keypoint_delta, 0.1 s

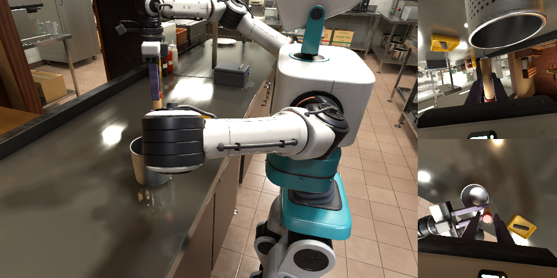R -163 335 825, -1 100 0, -7 0 100, 39. L -162 404 822, -40 23 89, -91 -1 -41, 26. Base. Camera 620, 1 52 85, 100 -2 0

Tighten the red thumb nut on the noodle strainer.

R499501501527500508475500492 L500506500524504510476503488 B500500500
